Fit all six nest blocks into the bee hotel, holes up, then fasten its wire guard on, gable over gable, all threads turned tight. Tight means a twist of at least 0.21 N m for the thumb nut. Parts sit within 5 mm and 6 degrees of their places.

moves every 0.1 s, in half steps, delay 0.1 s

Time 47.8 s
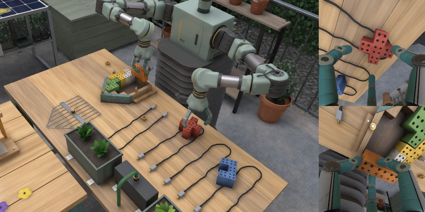C542 R495734569500600500432500573040t500467646i520511646m477514646e444670617 L558743492499600500474500597096t500556647i549471647m452472646e627676483

hold
R498498504
Ri487498495
hold
hold
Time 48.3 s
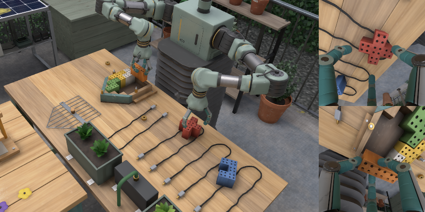C542 R494734570500600500432500573040t500467646i520512646m476514646e443670617 L557743492499600500474500597096t500556647i549471647m452472646e627676483

R502502498500500502500 L500510504
R503508494502502502500 L500524504
R505514494t500503499 L500544504
R502518496 L500554504
R502520500 L500554504
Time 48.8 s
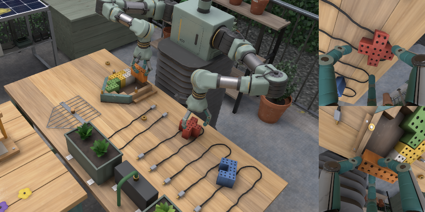C542 R495736569499600501432499573040t500467646i520512646m476514646e444671616 L557747492499600500474500597096t500556647i549471647m452472646e626678482

R500522502 L500542504498500500500t500496500i497502500m504502500
R500524504 L500526504t500495500i496503500m505503500
R500524502 Li496503500
R502524502 Lt500497500i496503500m505503500
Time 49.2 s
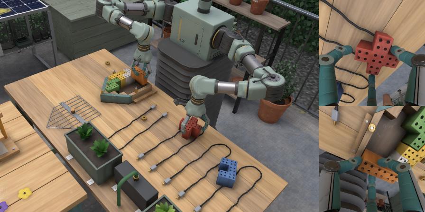C542 R495739569499600501432499574040t500467646i520512646m476514646e444674615 L557754492500600500474500597089t500552647i546473647m455474646e625681482

R502526502 Lt500496500i496502500m504503500
R502534504 Lt500496500i496502500m504503500
R502542504 Lt500495500i496502500m500500501
R502546504 Lt500501500i496502500m499499500
